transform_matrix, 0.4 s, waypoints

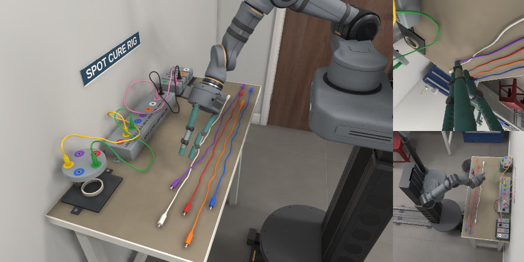R 476 247 72, 18 66 -73, -17 -71 -68, 24. Base. Camera 234 837 632, 26 -75 -61, -95 -32 -1
matrix: 0.970 -0.165 0.179 0.476 -0.243 -0.712 0.659 0.247 0.018 -0.683 -0.730 0.072; gripper: 0.024
base: 0.000 0.000 0.000

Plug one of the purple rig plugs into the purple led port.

matrix: 0.965 -0.186 0.185 0.476 -0.262 -0.691 0.673 0.250 0.002 -0.698 -0.716 0.066
